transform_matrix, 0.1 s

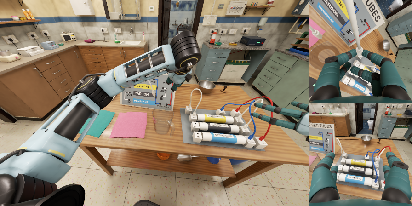R 498 -302 310, 87 32 -37, 34 -94 0, 112, tips 18 -67 131, 19 66 131, -19 66 131, -19 -66 131. L 576 48 320, 65 6 -75, 65 -55 52, 7, tips 18 9 130, 19 -14 130, -19 -31 132, -19 -15 116. Base. Head 17 41. Camera 134 24 562, 72 22 -66, 30 -95 0
right matrix: 0.352 0.342 0.871 0.498 0.127 -0.940 0.317 -0.302 0.927 -0.001 -0.374 0.310; gripper: 0.112; thumb: 0.018 -0.067 0.131; index: 0.019 0.066 0.131; middle: -0.019 0.066 0.131; ring: -0.019 -0.066 0.131
left matrix: 0.386 0.651 0.653 0.576 0.830 -0.555 0.063 0.048 0.403 0.518 -0.754 0.320; gripper: 0.007; thumb: 0.018 0.009 0.130; index: 0.019 -0.014 0.130; middle: -0.019 -0.031 0.132; ring: -0.019 -0.015 0.116
base: 0.000 0.000 0.000
head: 0.301 0.719

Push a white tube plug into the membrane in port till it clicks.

right matrix: 0.353 0.343 0.871 0.498 0.129 -0.939 0.318 -0.302 0.927 0.000 -0.375 0.310; thumb: 0.018 -0.066 0.130; ring: -0.019 -0.066 0.132
left matrix: 0.569 0.503 0.650 0.558 0.604 -0.792 0.084 -0.001 0.557 0.346 -0.755 0.274; gripper: 0.000; thumb: 0.018 -0.012 0.118; index: 0.019 0.023 0.105
